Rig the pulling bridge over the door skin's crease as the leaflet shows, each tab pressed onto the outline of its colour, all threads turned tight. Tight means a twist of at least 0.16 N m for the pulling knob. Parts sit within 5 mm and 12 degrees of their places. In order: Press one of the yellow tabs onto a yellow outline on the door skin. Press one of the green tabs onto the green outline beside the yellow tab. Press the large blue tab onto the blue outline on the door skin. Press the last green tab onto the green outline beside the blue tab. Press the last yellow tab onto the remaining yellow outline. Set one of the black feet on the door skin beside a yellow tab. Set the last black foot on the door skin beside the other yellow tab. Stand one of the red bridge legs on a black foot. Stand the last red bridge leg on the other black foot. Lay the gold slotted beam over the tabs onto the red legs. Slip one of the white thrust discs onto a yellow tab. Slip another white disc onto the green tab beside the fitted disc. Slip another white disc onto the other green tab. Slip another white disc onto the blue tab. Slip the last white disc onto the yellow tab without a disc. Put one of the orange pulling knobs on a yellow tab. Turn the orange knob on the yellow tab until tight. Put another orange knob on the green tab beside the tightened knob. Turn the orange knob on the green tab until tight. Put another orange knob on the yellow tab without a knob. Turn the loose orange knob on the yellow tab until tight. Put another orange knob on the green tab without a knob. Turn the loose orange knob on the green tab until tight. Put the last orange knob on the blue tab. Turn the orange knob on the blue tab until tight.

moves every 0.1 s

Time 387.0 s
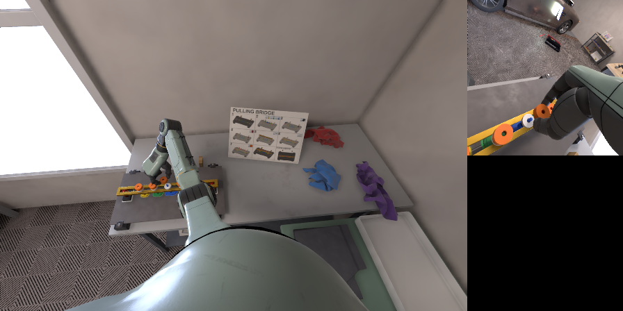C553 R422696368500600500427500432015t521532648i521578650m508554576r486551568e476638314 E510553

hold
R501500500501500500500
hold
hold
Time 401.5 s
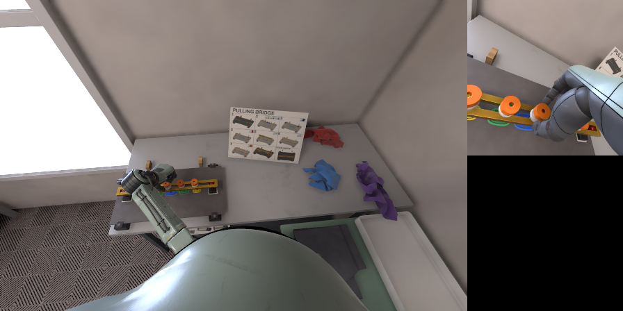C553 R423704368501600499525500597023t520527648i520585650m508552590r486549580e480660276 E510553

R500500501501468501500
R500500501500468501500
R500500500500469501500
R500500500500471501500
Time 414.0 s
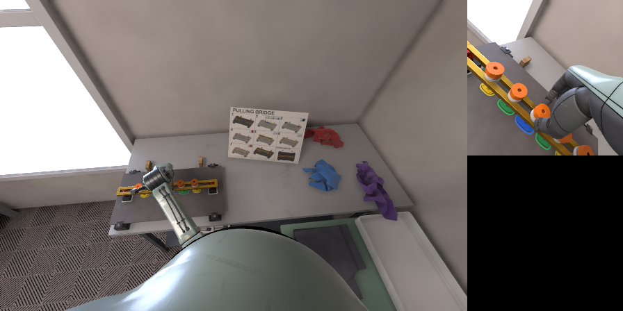C553 R423705368499600500478499598014t519534649i520579650m508554576r486552567e487663272 E510553

R499500500500532499500
R499500499500533499500
R500500499500534499500
R500501500499536499500
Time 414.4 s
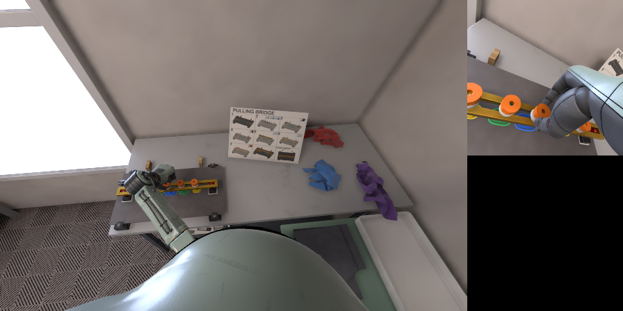C553 R423705368499600501528500596014t519534649i520579650m508554576r486552567e479660276 E510553

R499500500499538499500
R499500499499539499500
R499500500499540499500
R499500500499539499500
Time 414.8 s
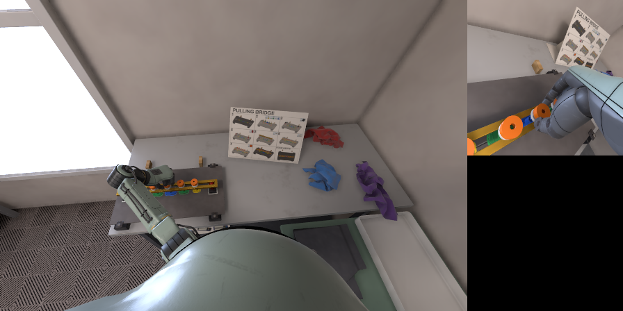C553 R423705368499600501577501563014t519534649i520579650m508554576r486552567e465651286 E510553

R499500500499536499500
R500500500499534499500
R500500500499532499500t502515496i502485496
R500500500499527499500t501506499i501494499
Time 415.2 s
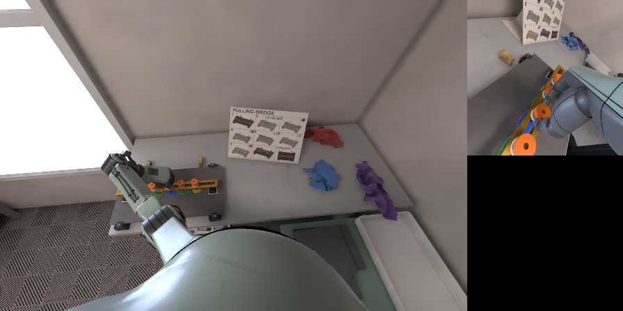C553 R423705368500600501599500515014t519534649i520579650m508554576r486552567e454638298 E510553

R500500500499522500500t500499500i500501500
R500500499499513500500
R500500499499505500500
R500499500499501500500t501499500i500501500
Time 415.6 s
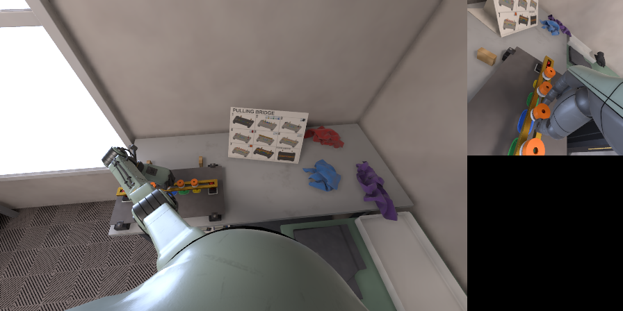C553 R423706368500600501600500494017t519532649i520581650m508554576r486552567e450630304 E510553

Rt500498500i499502500
Rt500494500i499505500m500499503r500499503
Rt500495500m500499507r500497507
Rt501497500i500502500r500497508
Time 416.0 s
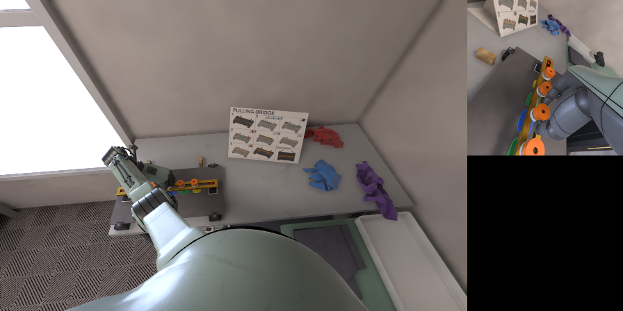C553 R423705368500600500600500494023t519527649i519585650m508553579r486550570e450630305 E510553

Rm499500507r500498508
R500500500500493500500m500500503r500500506
R500500500500482500500m500500503
R501501499500474500500m500500503
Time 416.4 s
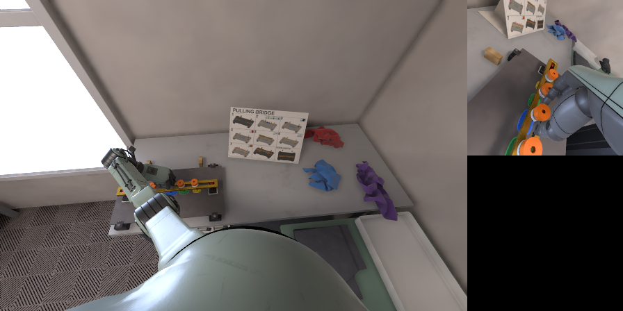C553 R423705368500600500600500507024t520527649i520586650m508553585r486548579e453635301 E510553

R501500499500470500500r500500501
R501500499500467500500m500500503
R501500500501465500500m500500502
R500501500501462500500m500500502
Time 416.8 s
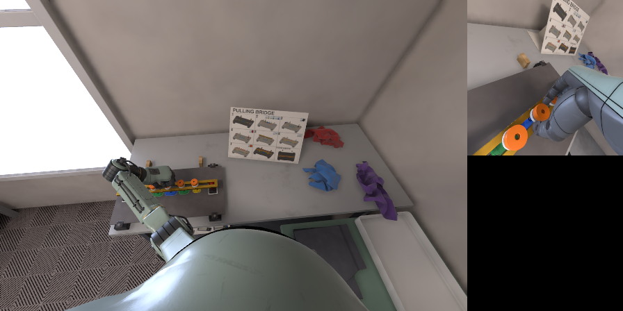C553 R423705368500600500584500554024t520527649i520586650m508553588r486548580e462648289 E510553

R500501500501460500500
R500500500501461501500
R501500500500462501500
R501500500500463501500
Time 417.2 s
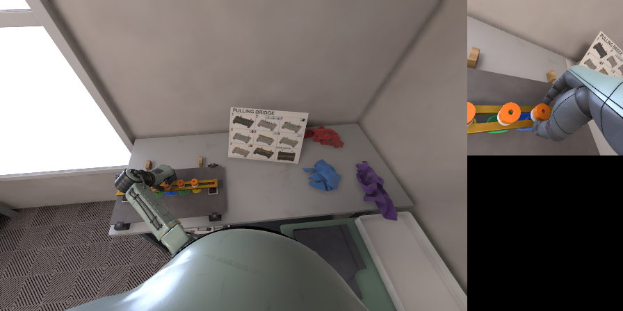C553 R423705368501600499538500592024t520527649i520586650m508553589r486548580e476658278 E510553

R500501500501465501500
R500500501501467501500
R500500501500469501500
R500500500500470501500
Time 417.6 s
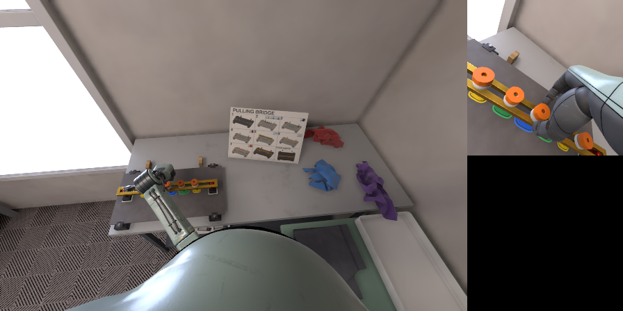C553 R424705368501600500488500599024t520527649i520586650m508553589r486548580e485662273 E510553

R499500500500470501500
R499500501500470501500
R500500501500470501500
R500500501500470501500
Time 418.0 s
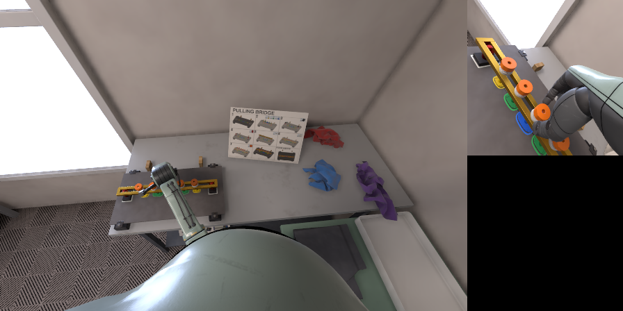C553 R423705368501600501444500583024t520527649i520586650m508553589r486548580e489663274 E510553

R500500501499471501500
R500500501499471501500
R499500501499470501500
R499500500499468501500
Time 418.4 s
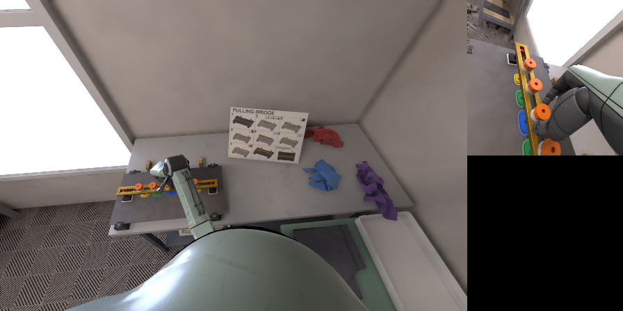C553 R423705368501600501413500550024t520527649i520586650m508553589r486548580e489661281 E510553

R500500500499466500500
R500500501499465500500
R500499501499463500500
R499499500499462500500
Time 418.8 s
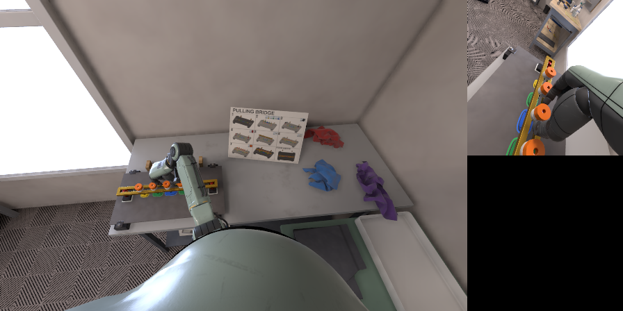C553 R423706368501600501400501497024t520527649i520586650m508553589r486548580e486654295 E510553

R499499500499465500500t500502500i500497500
R500499500499472500500t500506499i501493499m500500499r500500499
R500499500499482500500t500502500i500497500m500500501r501500500
Rt500503500i500496500r500500501
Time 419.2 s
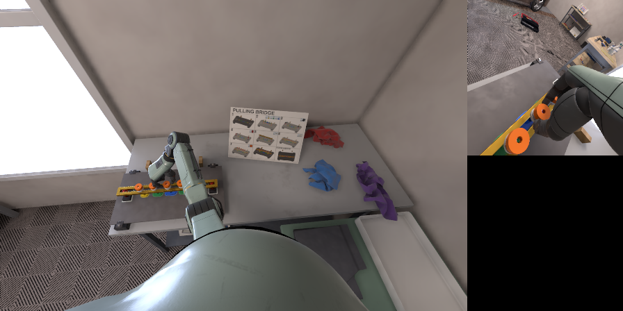C553 R423706368500600501409500458018t520530648i520582650m508553589r486549579e481645307 E510553

R500499500499499500500t500503500i500495500m500500501r500500501
Rt500504500i501494500
Ri501495499
Rt501512497i502488496m500500497r500500497
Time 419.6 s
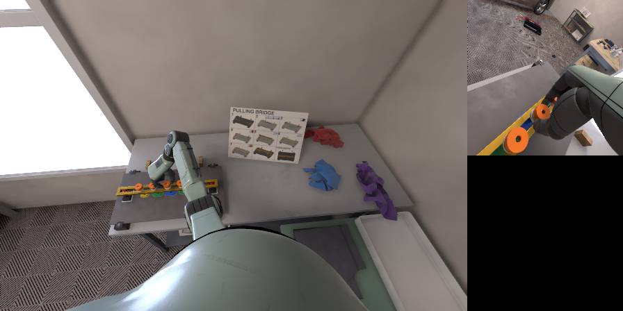C553 R423705368500600500411500455016t520531649i521580651m508553590r487548580e481645308 E510553

Rt502520494i503480493m500499496r500500496
Rt502523493i503478492
R501499500500506500500i503478493m500500496r500500496
R501499500500517500500m500500496
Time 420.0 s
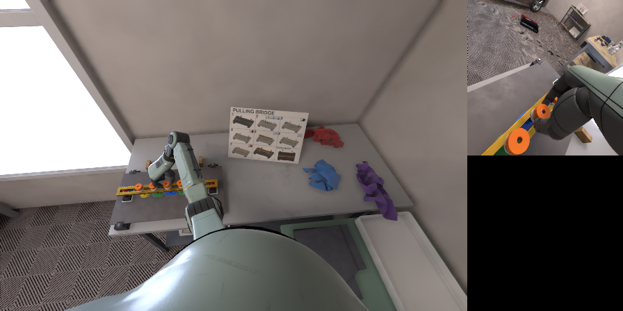C553 R423706368500600500408500461014t520532648i520578650m508552585r487549575e482646306 E510553

R501499500500527500500m500500496r500500497
R501500500500534500500m500500496r500501497
R501500499501538500500
R501500499501537500500i504477493m500500496r500501497
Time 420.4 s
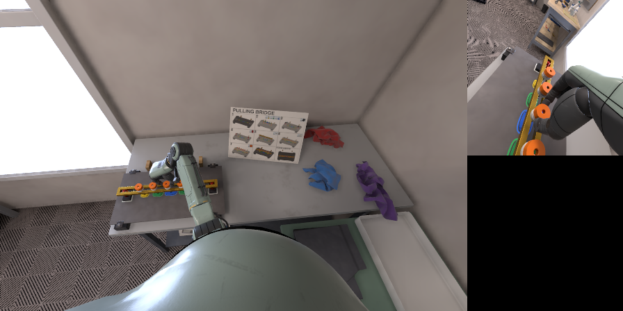C553 R423706368500600500401500513014t519533648i520579650m508552580r487550571e487655293 E510553

R500500499501535500500
R500500499500533500500m500501497r500501497
R501500499500532500500
R500500499501531500500
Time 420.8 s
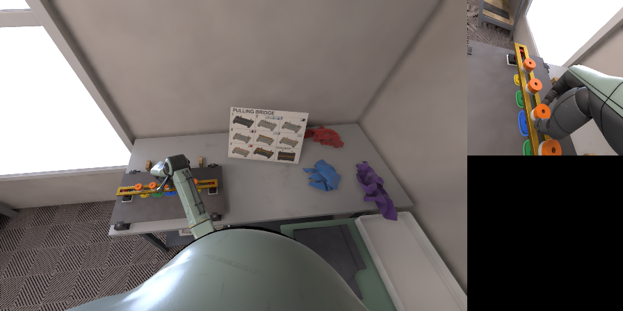C553 R423706368500600499417500555014t519533648i521579650m508553577r487550569e490661280 E510553

R500500499501530499500m500501499r500501499
R500500499500529499500
R500500499500529499500
R500500499501530499500
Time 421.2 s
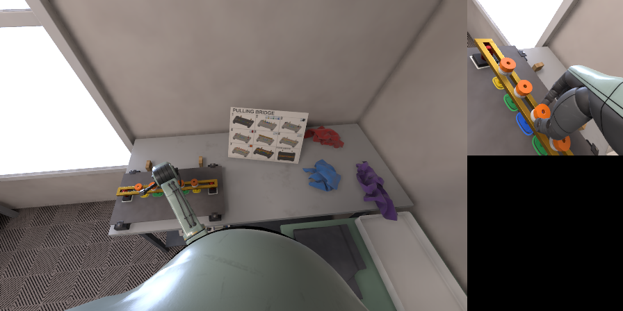C553 R423706368500600500455500589015t519533648i521578650m508554576r487551568e489663274 E510553

R500500499501530499500
R500500499500529499500
R500500499500530499500
R500500499500532499500
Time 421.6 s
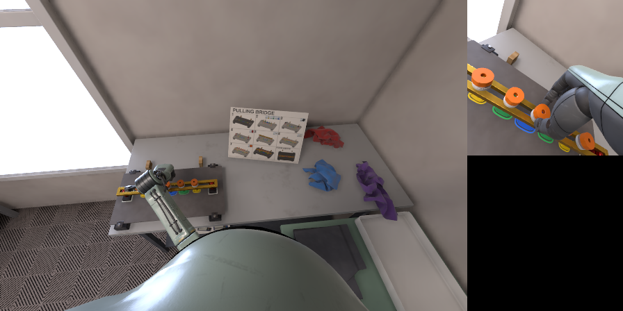C553 R423706368499600500500500600015t519533648i521578650m508554576r487551568e485662273 E510553

R500500499500532499500t504522494
R499500499499533499500
R499500499499536499500
R499500499500534499500
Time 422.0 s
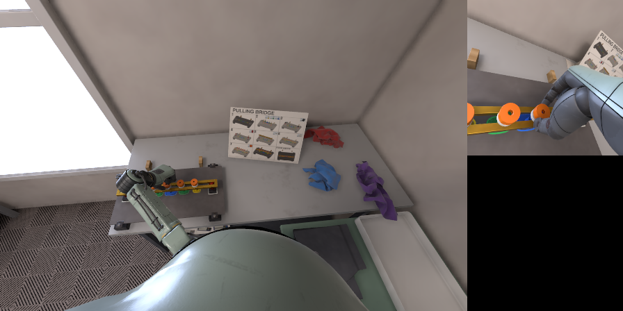C553 R423706368499600501551500586015t520533648i521578650m508554576r487551568e475658279 E510553

R499500499500529499500
R499499499499526499500
R499499499499525499500
R499500499499525499500
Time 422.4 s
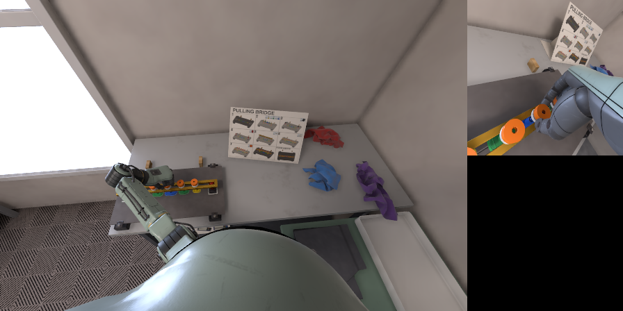C553 R423706368500600501578499563015t517533648i522578650m508554576r487551568e465651286 E510553

R500500499499525500500
R500499499499525500500t508522494
R500499499499525500500
R500499499499519500500t511522494
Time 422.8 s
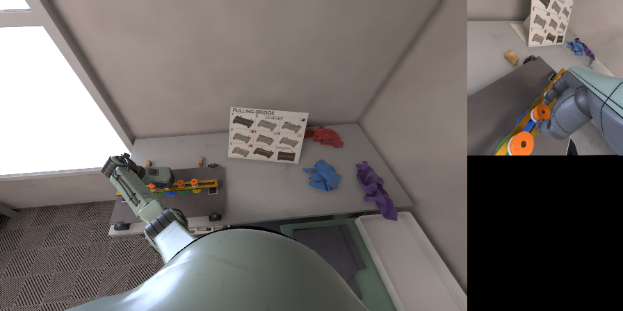C553 R423706368500600501597500526014t515533648i522578650m508554576r487551568e457642295 E510553

R499499500499509500500
hold
Rt513522494i502478493
hold
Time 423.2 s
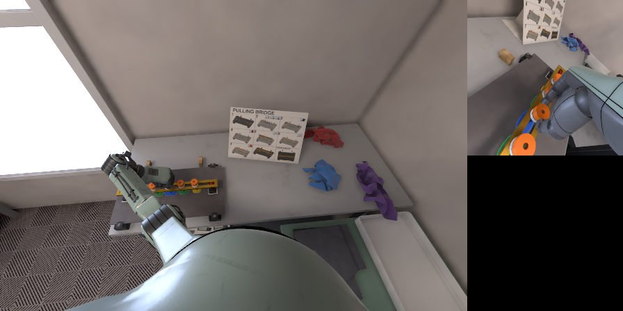C553 R423706368500600500598500522014t515533648i522578650m508554576r487551568e455640297 E510553

R499499500500503500500
R500500500500509500500
R500500500500513501500
R500500501500514501500t513523493i502480493
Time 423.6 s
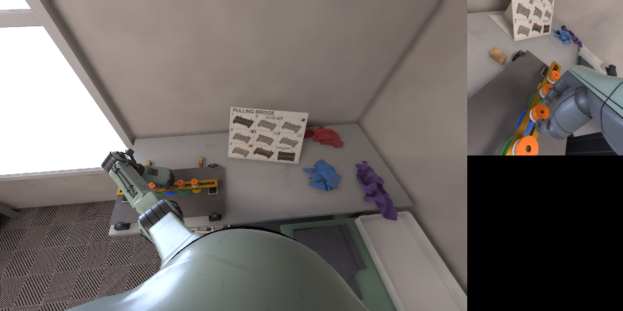C553 R424706368500600501600500508014t516532648i521577650m508554576r487551568e454637300 E510553

R500500501499512500500
hold
hold
hold
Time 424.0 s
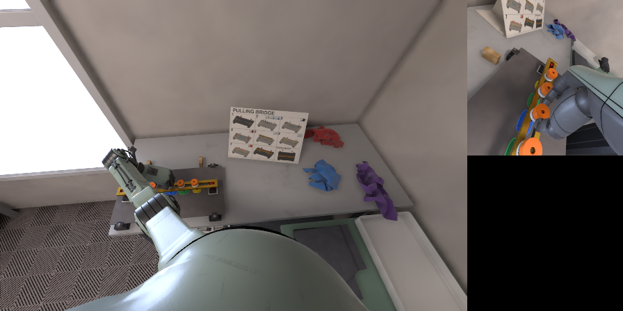C553 R423706368500600500600500501014t518533648i520578650m508554576r487551568e452633303 E510553

Rt509517496i502485496
Rt503506499i501495499
Rt499500500i500501500
R500500500t500499500
Ri499501500
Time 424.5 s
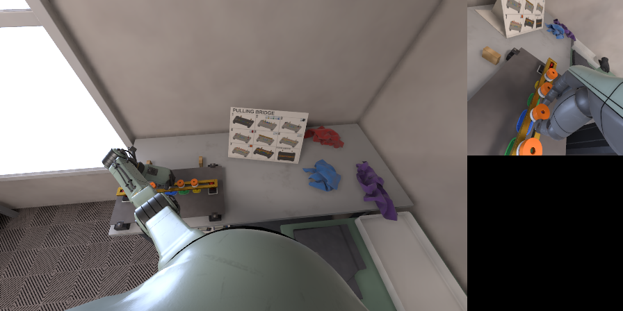C553 R423706368500600500600500501017t517531649i521580650m508554576r487551568e452633303 E510553

Rt501499500
Rt501497500i500502500
Rt501495500i499506500m500499504r500499503
Rt501496500m500500507r500498507
Rt501498500m500500507r500497508
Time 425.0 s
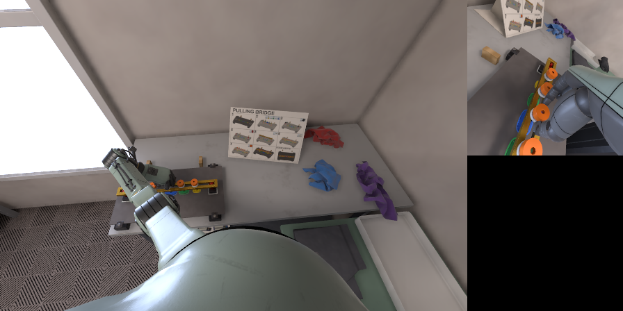C553 R423706368500600500600500500024t519526649i520585650m508553580r487550571e452633303 E510553

Rt501500500i500501500m499500507r500498508
Rm499500503
Rm500500503r500500503
R500499500m500500503r500500502
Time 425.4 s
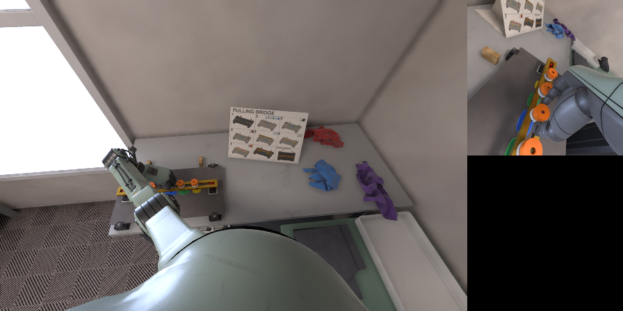C553 R423706368500600500600500500025t519526649i520586650m508553585r487548578e452633303 E510553

R500498500500499500500
R500497500500495500500
R500495500500490500500m500500502
R500491500501482500500
